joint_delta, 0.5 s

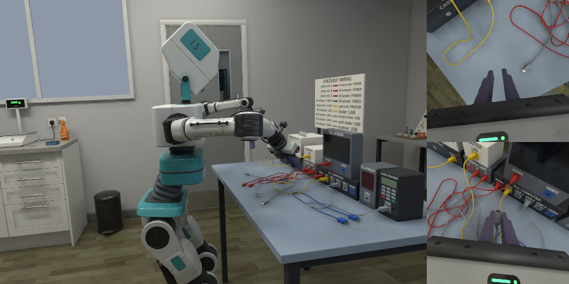R joints 96 41 -103 113 -123 45 50, 554 -44 118, 56 44 -70, 61 -79 0, 16. L joints 120 78 -110 113 97 -91 -158, 410 383 144, 10 -2 -99, -20 -98 0, 22. Torso joints 324. Base. Camera 192 -1325 444, -1 99 -15, 100 0 -5

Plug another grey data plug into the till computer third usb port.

R443465502360394559654484 L499500499498500501499500 B500500500
